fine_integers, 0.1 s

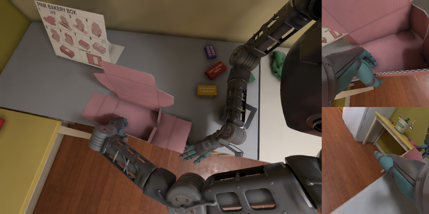R 230 252 749, 2 2 -100, 79 62 2, 28, tips 55 104 74, 26 141 101, 4 153 102, -17 144 98. L 625 271 803, -9 19 -98, -34 92 21, 49, tips 15 -14 124, 21 -76 125, 4 -79 124, -12 -74 122. Base. Camera 349 318 1545, 17 -28 -95, -95 -29 -9
22996,25235,74904,13724,28168,357,2833,5535,10359,7448,2605,14063,10059,436,15319,10213,-1730,14450,9764,62513,27063,80281,5497,-30165,-3130,4894,1545,-1370,12440,2085,-7647,12482,390,-7881,12437,-1220,-7416,12194,0,0,0

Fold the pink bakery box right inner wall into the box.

23420,24919,78309,13603,27922,1113,2877,5494,10374,7460,2631,14295,9642,440,15332,10198,-1768,14416,9830,61988,27321,79351,5414,-30029,-3450,4952,1550,-1429,12457,2046,-7869,12538,394,-7859,12538,-1223,-7397,12190,0,-1,-1
